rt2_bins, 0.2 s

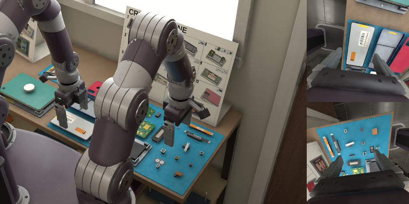R 441 -168 98, 1 1 -100, -100 0 -1, 94. L 361 176 57, 0 0 -100, 100 0 0, 94. Base. Camera -397 -586 1066, 63 38 -67, 52 -85 1

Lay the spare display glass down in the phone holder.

0 128 128 128 128 128 128 0 128 128 118 128 128 126 30 128 128 128
